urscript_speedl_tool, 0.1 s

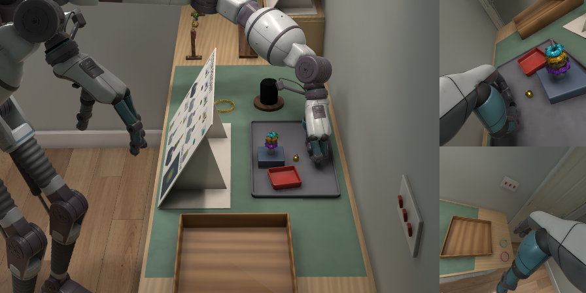R -232 730 1131, 0 100 0, 85 0 -52, 119, tips 21 -14 152, 30 130 154, 6 130 155. L 248 1141 1617, 0 100 0, -17 0 99, 9, tips 24 -37 133, 26 -78 136, 9 -54 90. Base. Camera 1150, -1 56 83, 100 2 0

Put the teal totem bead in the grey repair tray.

speedl(in_tool([0.000, 0.000, 0.000, 0.00, 0.00, 0.00]), a=5) # right
rq_move(0) # right
set_thumb([0.000, 0.000, 0.000]) # right
set_index([0.000, 0.000, 0.000]) # right
set_middle([0.000, 0.000, 0.000]) # right
speedl(in_tool([0.000, 0.000, -0.040, 0.00, 0.00, 0.00]), a=5) # left
rq_move(229) # left
set_thumb([-0.001, 0.038, 0.000]) # left
set_index([-0.001, -0.037, 0.000]) # left
set_middle([0.000, 0.000, 0.000]) # left
set_base([0.000, 0.000, 0.00])
